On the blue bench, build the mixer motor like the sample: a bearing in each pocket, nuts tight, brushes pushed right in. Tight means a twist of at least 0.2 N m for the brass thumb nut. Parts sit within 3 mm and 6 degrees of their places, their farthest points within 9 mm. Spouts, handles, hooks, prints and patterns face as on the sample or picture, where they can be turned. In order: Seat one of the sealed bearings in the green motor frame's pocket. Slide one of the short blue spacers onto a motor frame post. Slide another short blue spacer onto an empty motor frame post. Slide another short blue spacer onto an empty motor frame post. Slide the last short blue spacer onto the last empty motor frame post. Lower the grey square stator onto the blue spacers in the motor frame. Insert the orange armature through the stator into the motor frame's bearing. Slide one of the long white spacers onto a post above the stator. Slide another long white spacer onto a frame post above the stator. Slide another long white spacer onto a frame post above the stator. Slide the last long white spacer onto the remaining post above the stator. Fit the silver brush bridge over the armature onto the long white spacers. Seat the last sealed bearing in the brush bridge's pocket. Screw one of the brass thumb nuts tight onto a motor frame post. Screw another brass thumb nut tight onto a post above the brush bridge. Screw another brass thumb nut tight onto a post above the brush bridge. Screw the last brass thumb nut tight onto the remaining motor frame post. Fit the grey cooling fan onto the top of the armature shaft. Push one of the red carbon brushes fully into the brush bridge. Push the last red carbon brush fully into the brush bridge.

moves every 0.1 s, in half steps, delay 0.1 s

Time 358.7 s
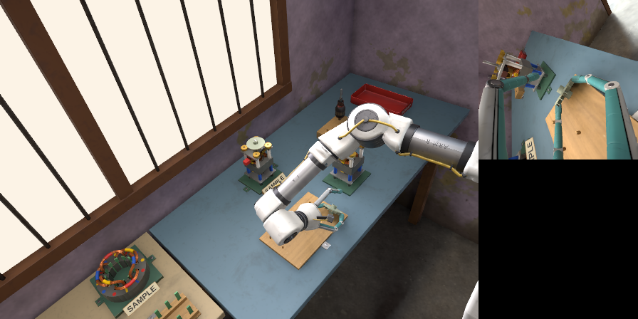C543 R543736434562550560464587465077t500448700i533520700m463522700e561647425

R501498498
hold
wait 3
R501500498
hold
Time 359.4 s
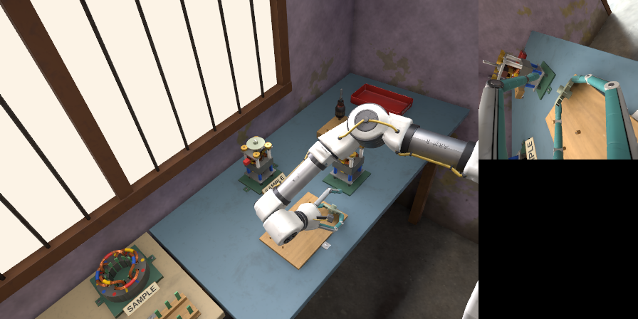C543 R543736434562550560464586465077t500448700i534520700m463522700e561647425

hold
hold
Ri496500500m504499500
Ri500500501m500500501
Rt500499500i501501500m499501500
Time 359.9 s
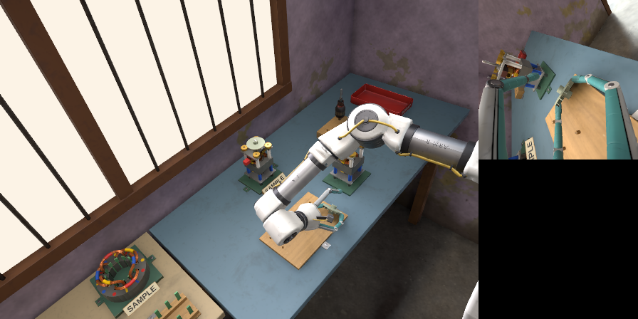C543 R543737434562550560464586465077t500448700i534520700m463522700e561647425

R502496499t500498500i501501500m499501500
R501484498t500497500i502501499m498501499
R501466498t500496500i502501500m498501500e497468495
R499446498i503502500m497502500e500446494
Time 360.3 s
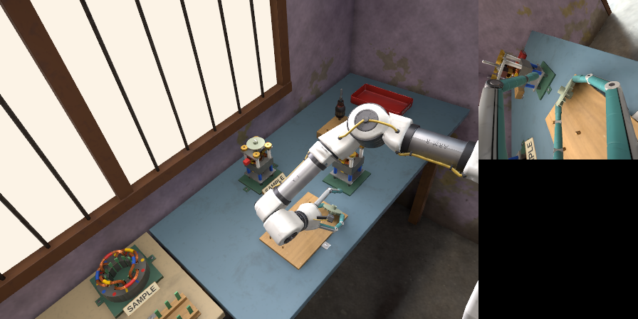C543 R543736435562550560464586465081t500446700i535521700m461523700e562647425

R501436496t500499500i506504500m494503500e502440494
R501440496t500502500i509505500e502448494
R501454498t500504500i507503500e502460494
R501472498e500474494
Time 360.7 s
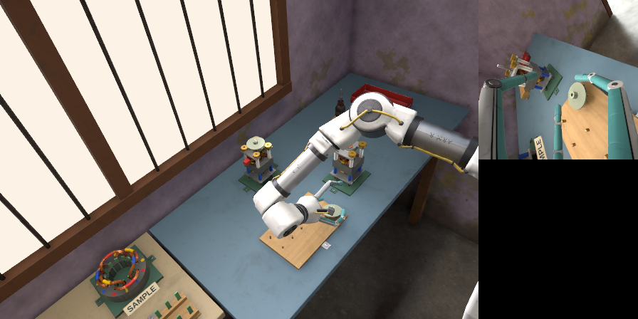C543 R543727434562550560464586465091t500444700i542525700m456526700e562637424

hold
R501494498
hold
hold
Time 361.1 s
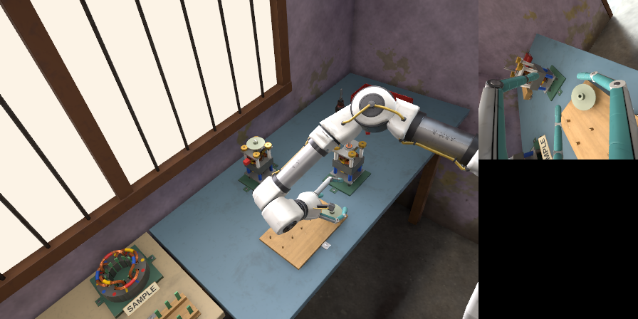C543 R543723434562550560464586465092t500447700i545526700m455526700e562633424

hold
hold
hold
R501500496494500507500t500505500i495497500m505497500
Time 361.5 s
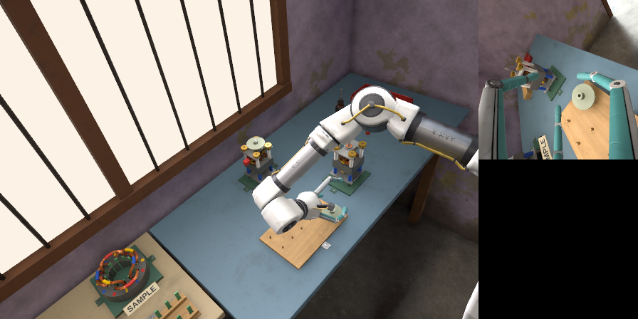C543 R543723435562550560464586465092t500447700i545526700m455526700e562633424

R501502496485500514500t500511500i490495500m510495500
R502504499474500526500t500512500i490494500m510494500
R504506501464500537500t500512500i490494500m510494500
R506510502452502548500t500512500i489494500m511494500
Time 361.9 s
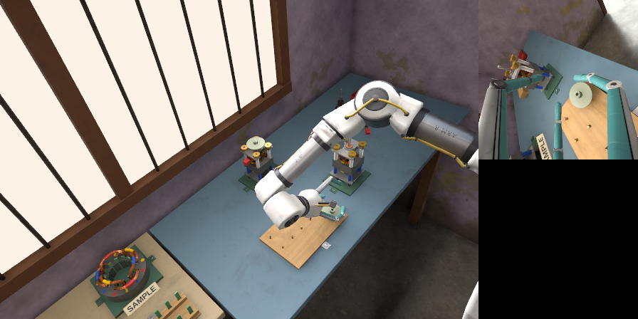C543 R543725434558559556458581459073t500457700i537521700m463521700e566631428

R508514502444502556500t500512500i489494500m511494500
R508516502440500562500t500512500i489494500m511494500
R507518504440500562500t500508498i491495498m509495498
R505516504446500555500t500502500i498499500m502499500
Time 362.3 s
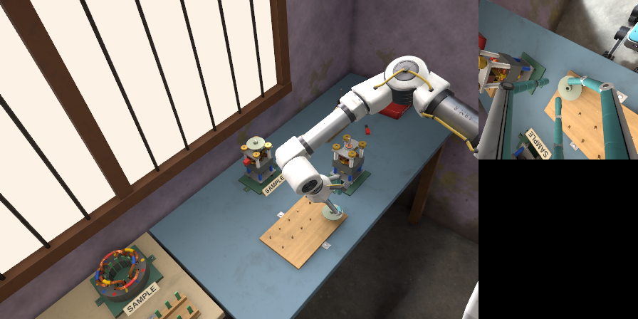C543 R542729434535588533437548439042t500473700i524514700m476514700e590628445

R506514502455500547500t500505499i495497498m505497498
R502510501467500534500t500512497i486491495m515491495
R502508499477500522500t500502500i497498500m503498500
R501504498488500513500t500495501i506503502m494503502
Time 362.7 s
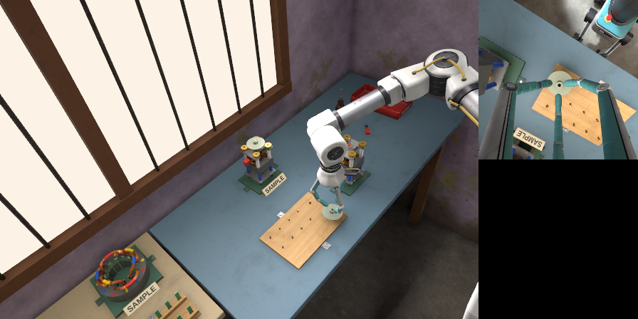C543 R542733433506600506428508431022t500481698i515509697m485509697e618635455

Rt500492502
Rt500497501i505503501m495503501
hold
R499498498
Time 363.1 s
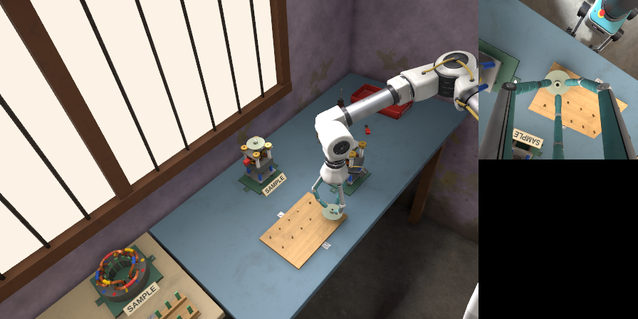C543 R541734432500600500428500430034t500477699i520511699m480511699e623637456

hold
hold
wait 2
R501508498
R501520498
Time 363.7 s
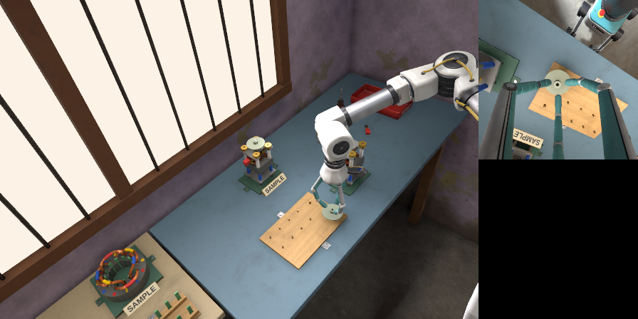C543 R541734432500600500428500430034t500477700i520512699m480512699e623637456

R502528501
R502526501
R501516498
hold
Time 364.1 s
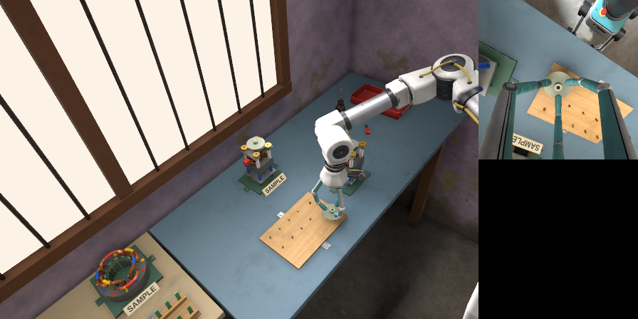C543 R542739433500600500428500430034t500477700i520512699m480512699e623639456

hold
R501498498
R501498498
Rt500503500i498499500m502499500
Rt500509500i493496500m507496500
R499500498t500501500i499499500m501499500
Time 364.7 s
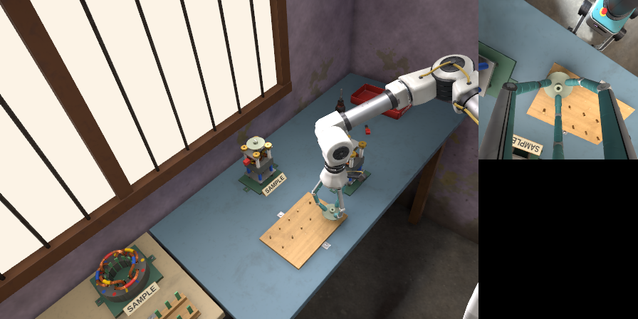C543 R541739433500600500428500430033t500477700i520511699m480512699e623640456

Rt500505498i493496498m507496498
Rt500503500i499499500m501499500
R501498496i497499501m503498501
R501496496t500502501i498499501m502499501
